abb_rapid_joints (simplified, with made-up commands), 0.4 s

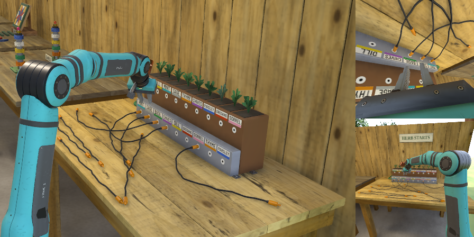R joints -41 9 90 8 45 -14, 663 555 993, 37 46 -81, -78 62 -1, 27. Base. Camera -48 -1141 1547, 43 84 -32, 90 -44 5
MoveAbsJ [-41.1,8.9,90.5,8.2,44.8,-14.4], v10, fine, tool0;
g_MoveTo 27.0;
Set_base [0.0,0.0,0.0];

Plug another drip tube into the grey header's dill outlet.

MoveAbsJ [-40.2,10.7,96.7,15.8,44.7,-30.1], v300, fine, tool0;
Set_base [-0.1,0.0,0.0];
